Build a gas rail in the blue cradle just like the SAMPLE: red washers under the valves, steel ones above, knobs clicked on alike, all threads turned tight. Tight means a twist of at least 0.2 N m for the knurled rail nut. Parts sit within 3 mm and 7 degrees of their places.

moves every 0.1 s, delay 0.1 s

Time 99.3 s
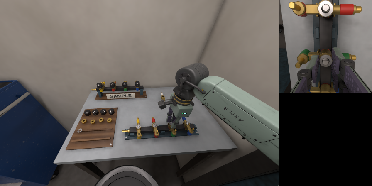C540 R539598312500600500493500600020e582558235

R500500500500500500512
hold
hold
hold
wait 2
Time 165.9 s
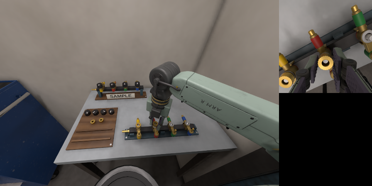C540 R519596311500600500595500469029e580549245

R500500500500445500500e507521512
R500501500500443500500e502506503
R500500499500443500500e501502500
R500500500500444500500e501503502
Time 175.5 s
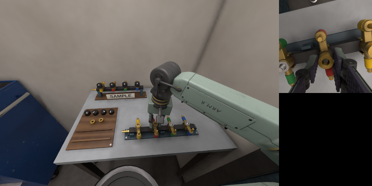C540 R519596311500600500407500536024e579548244

R499499500500557500500e499498499
R499499500500557500495e501502501
R499499500500557500500e501502502
R499499500500556500500e500500501
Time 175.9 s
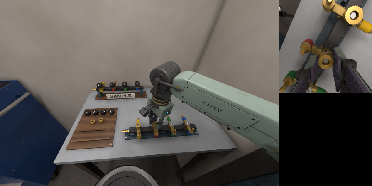C540 R519596310500600500464500593024e579547244

R499499501500557500500e499497500
R499499501500556500500e501500501
R499499501500557500500e502502502
R499499501501557500500e501503502
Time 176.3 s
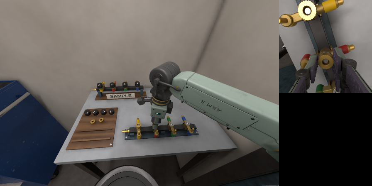C540 R519596310500600500545500589024e579547244

R499499501501556500500e500501501
R499499501501556500500e499497499
R500499501500556500500e500500501
R500499501500556500500e501502502
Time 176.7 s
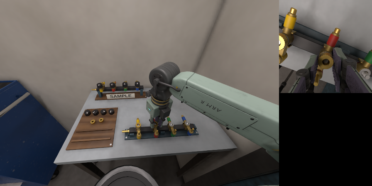C540 R519596310500600499596500527024e579547244

R500499501500557500500e501502502
R500499501501549500510e501503501
R500499501501510500507
R501499501500468500500
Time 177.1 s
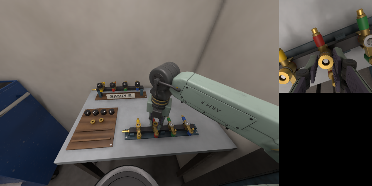C540 R519596311500600500596500471028e580549245

R500500501500448500500e507521513
R500500501500443500500e503509506
R500500499500444499500e499497499
R500500499500445500500e499498499
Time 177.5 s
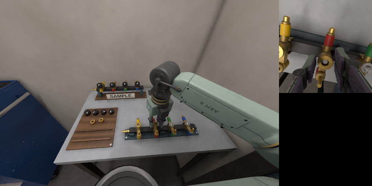C540 R519596311501600500587500549031e581554248

R500500500500445500500e500501500
R500500501500444500500e501500499
R500500500500443500500e500499499
R500500500500444500500e501502500
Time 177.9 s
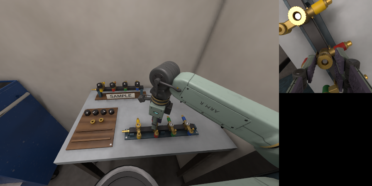C540 R519596311500600500522500598031e581554248

R500500500500444500500e501503501
R500500500500445500500e500500500
R500500500500444500500e500499499
R500500500500443500500e500502501
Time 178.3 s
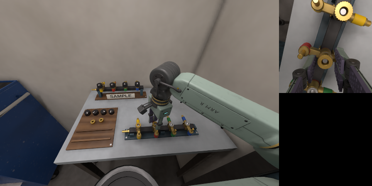C540 R519596311500600500444500583031e582555248

R500500500500443500500e501504502
R500500500500443500500e500500500
R500500500500444500500e499497499
R500500500500448500500e501504503
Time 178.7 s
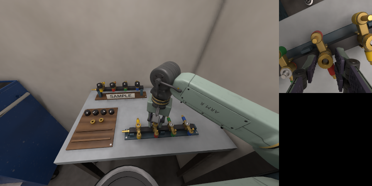C540 R519596311500600500401500513031e582555248

R500500500500466500500
hold
hold
hold
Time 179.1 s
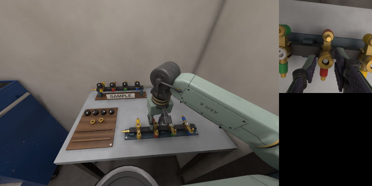C540 R519596311500600500401500483031e582558250

R500500500500523500489e495483490
R500500500500546500500
R500499499500555500500
R500500500500556500500e494485491
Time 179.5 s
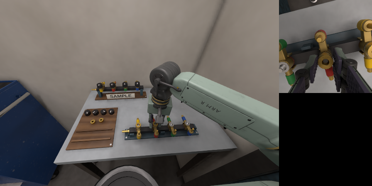C540 R519596311500600500407500536025e579548244

R499500500500557500500e499497498
R499500500500556500495e501502501
R499500500500557500500e501500500
R499500501500556500500e500498500
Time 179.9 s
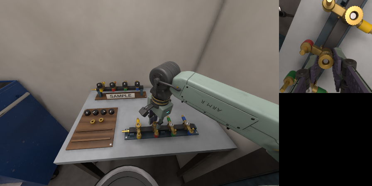C540 R519596310500600500464500593024e579547244

R499499501500556500500e501501502
R499499501500555500500e501501501
R500499501501556500500e501502501
R500499501501557500500e501501500
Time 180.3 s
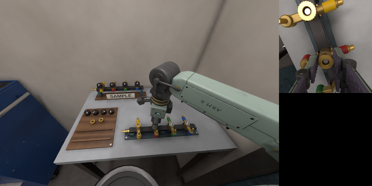C540 R519596310500600500546500589024e579547244

R500499501500556500500e499498499
R500499501500557500500e500500500
R500499501501555500500e501502501
R500499501501556500500e501502502
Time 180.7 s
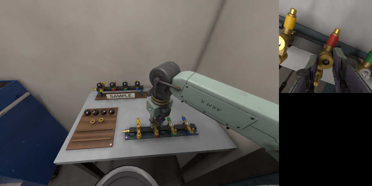C540 R519596310500600499593500536024e579547244

R500499501500556500500e500501501
R500499501500549500510e498497500
R500499501500515500507
R500500500500477500500
